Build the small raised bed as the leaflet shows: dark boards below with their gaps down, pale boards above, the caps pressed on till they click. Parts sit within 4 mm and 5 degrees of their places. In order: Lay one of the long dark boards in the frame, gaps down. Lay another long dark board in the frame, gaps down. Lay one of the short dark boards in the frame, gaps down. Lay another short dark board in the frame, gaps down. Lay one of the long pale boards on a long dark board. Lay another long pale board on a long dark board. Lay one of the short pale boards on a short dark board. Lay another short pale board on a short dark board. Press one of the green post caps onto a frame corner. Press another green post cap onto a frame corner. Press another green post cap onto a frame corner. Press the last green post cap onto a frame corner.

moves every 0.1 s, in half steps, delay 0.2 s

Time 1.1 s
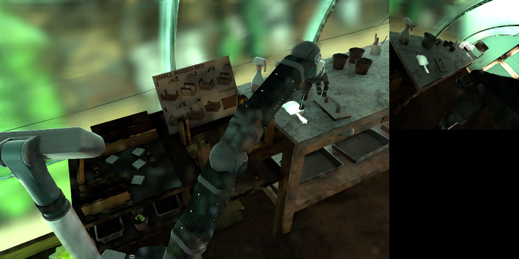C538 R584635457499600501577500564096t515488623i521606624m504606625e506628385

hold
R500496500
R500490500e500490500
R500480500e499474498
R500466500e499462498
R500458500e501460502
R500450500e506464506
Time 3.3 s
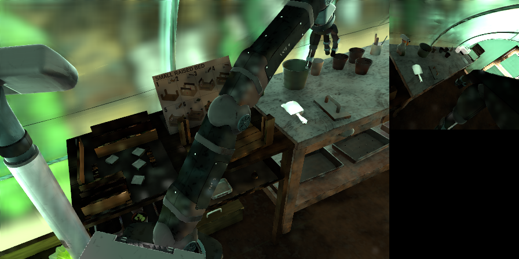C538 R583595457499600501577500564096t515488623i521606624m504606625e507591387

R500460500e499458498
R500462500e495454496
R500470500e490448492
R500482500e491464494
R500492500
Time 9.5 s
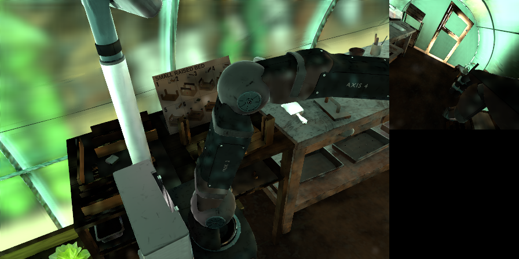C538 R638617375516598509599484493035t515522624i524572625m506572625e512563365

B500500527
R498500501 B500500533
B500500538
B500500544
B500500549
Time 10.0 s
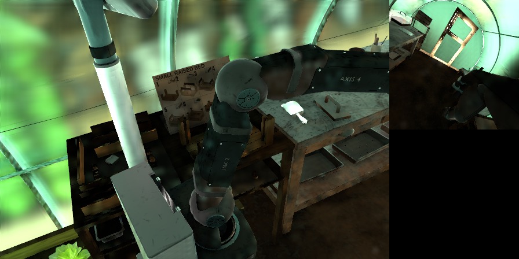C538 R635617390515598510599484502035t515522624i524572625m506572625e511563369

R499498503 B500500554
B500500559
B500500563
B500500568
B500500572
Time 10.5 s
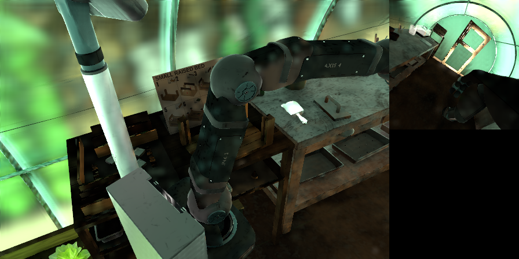C538 R626617420513598513596484522035t515522624i524572625m506572625e508563375

B500500575
B500500578
B500500580
R498500501 B500500582
B500500584
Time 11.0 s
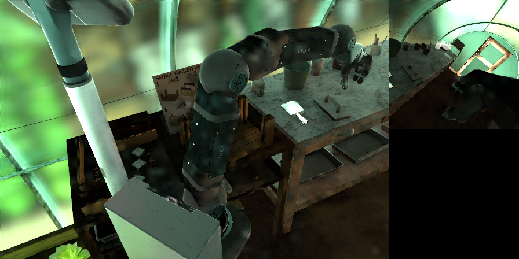C538 R603617458509598516587484547035t515522624i524572625m506572625e502563382

B500500586
B500500587
B500500587
B500500586
B500500586
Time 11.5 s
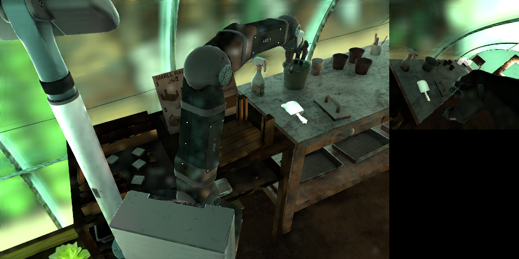C538 R561617494503598518565484574035t515522624i524572625m506572625e494563388

B500500586
B500500584
B500500582
B500500580
B500500577
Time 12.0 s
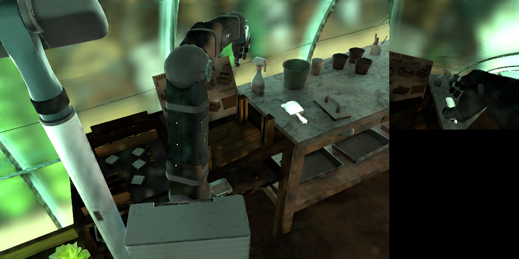C538 R515617512497598518539484591035t515522624i524572625m506572625e484563391

B500500574
B500500571
R500500500 B500500566
B500500561
B500500557
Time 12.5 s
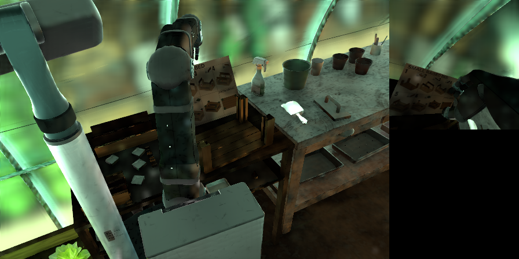C538 R472617516492598517513484598035t515522624i524572625m506572625e474563390

R500500500 B500500552
B500500547
B500500542
R500500500 B500500536
B500500530
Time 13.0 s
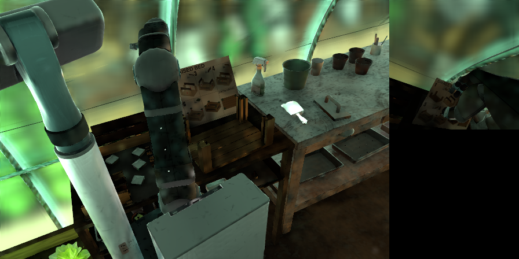C538 R445617512489598515496484599035t515522624i524572625m506572625e468563389

R501500502 B500500524
B500500517
R503500501 B500500511
B500500506
hold
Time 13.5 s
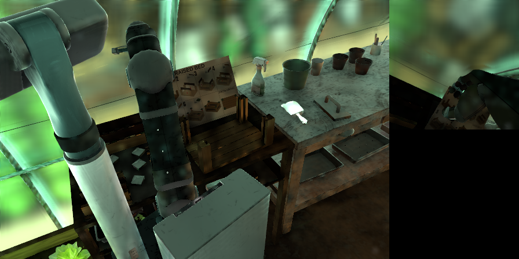C538 R431617509488598514487484598035t515522624i524572625m506572625e466563388

hold
hold
R489516509500498500500
R477534519500496500500
R460556534500494500500
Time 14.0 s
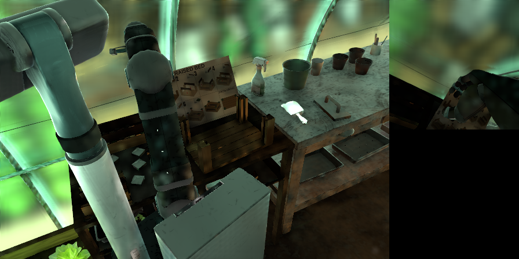C538 R430617509488598514486484598035t515522624i524572625m506572625e466564389

R451570542500494500500
R447578547500494500500
R444578546501492502500
R444578546501494502500
R442578547501494502500
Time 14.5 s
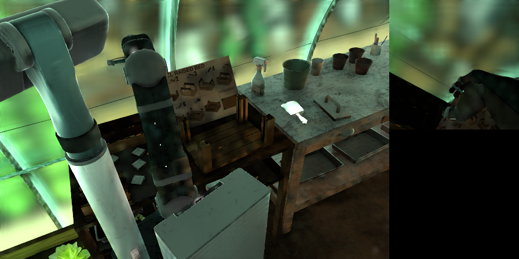C538 R419634519488598513481485597035t515522624i524572625m506572625e459569404

R442580547500494500500
R444578546502494499500
R444578546503494501500
R444578546503494501500
R441580546501494502500
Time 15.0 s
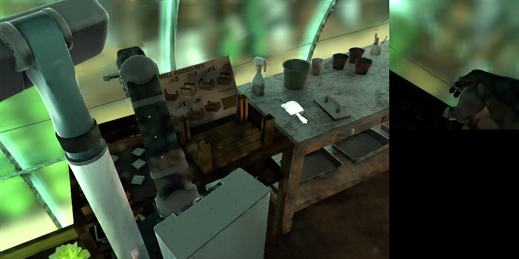C538 R402657532487598512474485595035t515522624i524572625m506572625e450582421

R444578546501496502500
R447578547501496502500
R447580547503496501500
R447582544503496501500
R451580539503496501500
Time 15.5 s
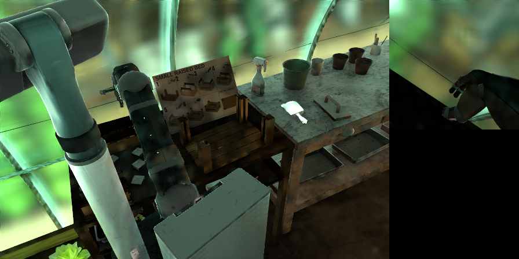C538 R387678545486598511470485594035t515522624i524572625m506572625e441603436

R467566527
R482548516
R493522507501500502500
R497508502
hold
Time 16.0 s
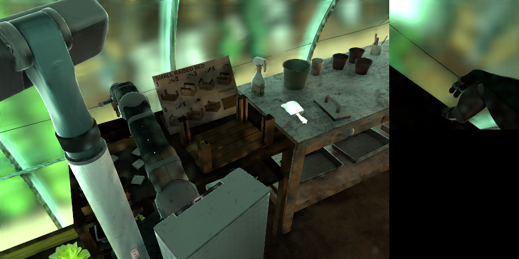C538 R380693551486598511468485593035t515522624i524572625m506572625e436620443

hold
R500498500
hold
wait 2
R500514500t500506500i500495500m500495500
R501528502
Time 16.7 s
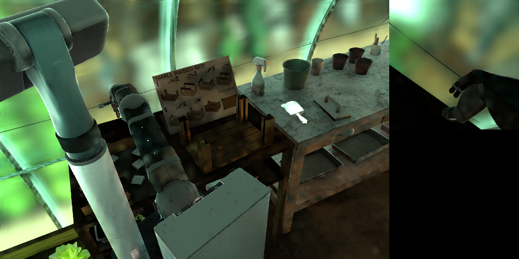C538 R379694551485598511468484593035t515522624i524572625m506572625e436620443

R501536502m500495500
R501536502t500503499m500498499
R500532500t501510497i500495499m500495498
R500528500t500503500i500499500m500498500
R502526499t500507498i500497499m500496499
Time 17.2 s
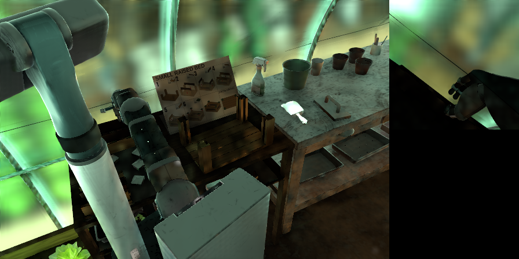C538 R380702551485598511468484594020t516530623i524566625m506565624e435625444

R500522500t499495501i500501500m500502501
R500512500i500501501
Ri500501501
hold
hold
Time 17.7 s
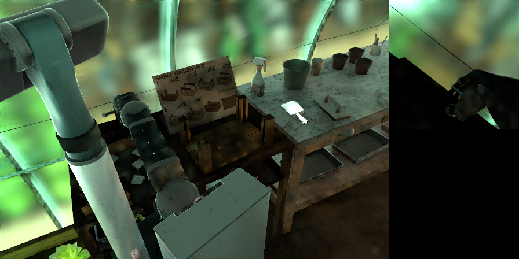C538 R380707551485598512468484594022t515529624i524566626m506565625e435628445

Rt500504501i500495500m500495500
hold
Rt500504500i500494500m500495500
Rt500506500i500494500m500495500
Ri500494500m500495500
Rt500503500i500494500m500495500
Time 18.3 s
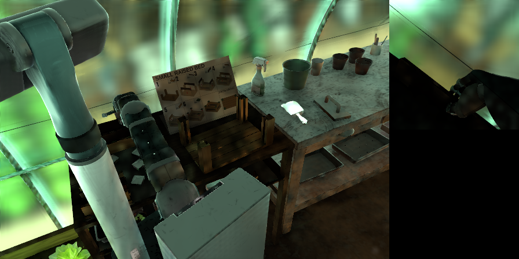C538 R380707551485598512468484594011t515533625i524559626m506559625e435628445

Rt501505498i499497499m500499499
Rt501512495i499495497m500497497
Rt502519493i498493496m500494496
Ri498492496
Ri498491497m499493497
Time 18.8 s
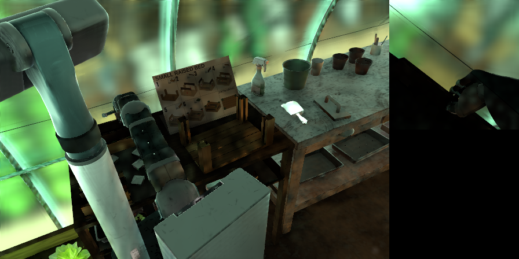C538 R380707551485598511468484594007t515535624i524557625m507558625e435628445

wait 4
R500498500
hold
hold
R500478500
R500456500
R499428498
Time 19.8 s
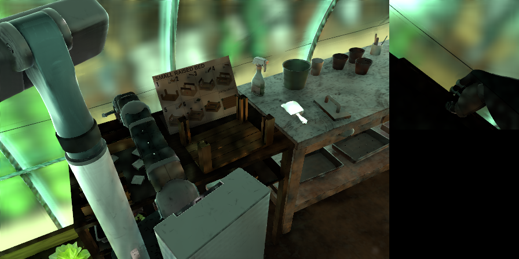C538 R379705551485598511468484594007t515535624i524557626m506558625e435627445

R502412496
R516410481499500498500
R534420463497502499500
R548434445497504499500
R558450434496504498500
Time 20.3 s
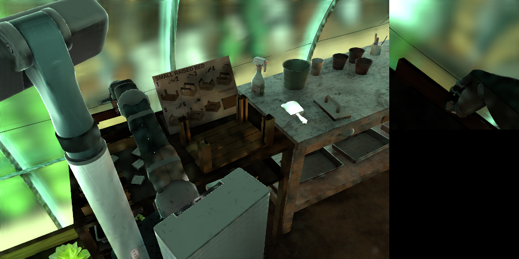C538 R384683546486598511469485594007t515535624i524557626m506558625e438610439

R562458429493504497500
R563462431493506497500
R565464430494506499500
R564464428494506499500
R564464428493506497500
